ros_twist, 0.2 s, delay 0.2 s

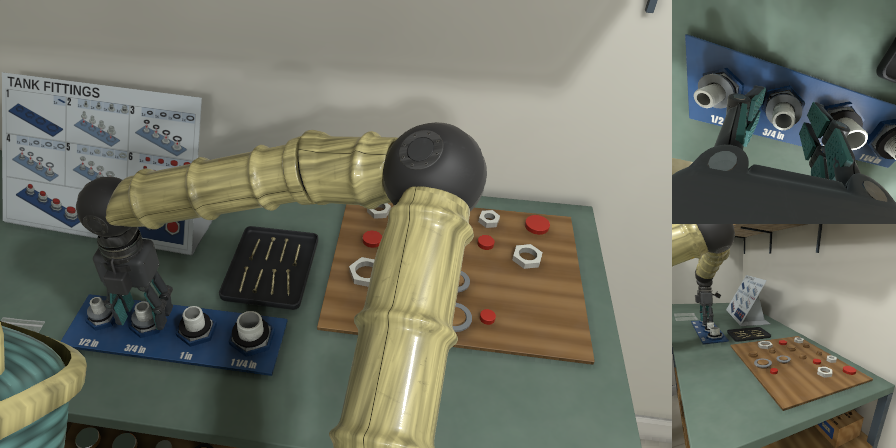R 598 166 49, 0 0 -100, -1 -100 0, 58. Base. Camera -39 -262 869, 73 11 -67, 14 -99 -1

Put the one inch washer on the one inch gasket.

twist: {linear: {x: 0.035, y: -0.104, z: 0.118}, angular: {x: 0.00, y: 0.00, z: 0.00}}
gripper: {position: 0.070}
cmd_vel: {linear: {x: 0.000, y: 0.000}, angular: {z: 0.00}}
